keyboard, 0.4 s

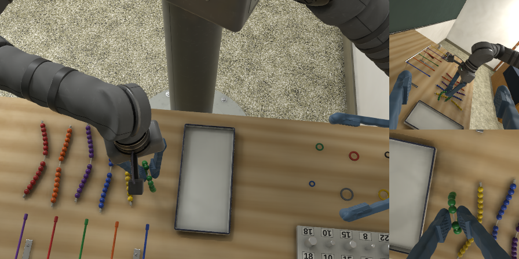R -85 865 276, 8 99 -7, -95 6 -29, 10. L 224 598 200, -98 21 -3, -10 -35 93, 124. Camera 957, 1 92 39, 100 -1 0

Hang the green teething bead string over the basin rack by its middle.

R> a14 r34 s4 k7 q13 l8 x10
